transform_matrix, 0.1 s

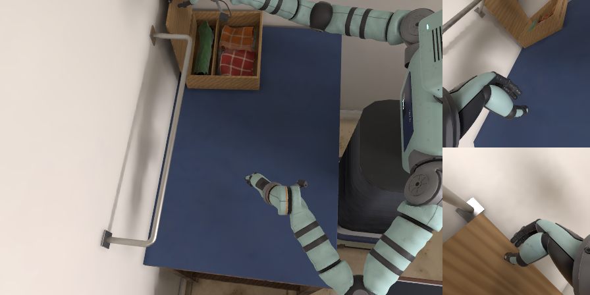R 802 -303 371, 76 3 -65, 65 3 76, 22, tips 13 22 104, 18 57 105, 4 57 105. L 500 191 122, 11 -8 -99, -81 57 -14, 24, tips 13 -21 105, 18 -58 105, 3 -58 105. Base. Camera 455 568 1364, 13 -37 -92, -99 -13 -9
right matrix: -0.044 0.646 0.762 0.802 0.999 0.035 0.028 -0.303 -0.009 0.762 -0.647 0.371; gripper: 0.022; thumb: 0.013 0.022 0.104; index: 0.018 0.057 0.105; middle: 0.004 0.057 0.105
left matrix: -0.575 -0.811 0.111 0.500 -0.818 0.569 -0.081 0.191 0.003 -0.137 -0.991 0.122; gripper: 0.024; thumb: 0.013 -0.021 0.105; index: 0.018 -0.058 0.105; middle: 0.003 -0.058 0.105
base: 0.000 0.000 0.000

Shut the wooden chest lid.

right matrix: -0.044 0.648 0.761 0.793 0.999 0.034 0.029 -0.303 -0.007 0.761 -0.649 0.369; gripper: 0.021; index: 0.019 0.055 0.105; middle: 0.004 0.056 0.105
left matrix: -0.575 -0.811 0.111 0.500 -0.818 0.569 -0.080 0.191 0.002 -0.137 -0.991 0.122; gripper: 0.025
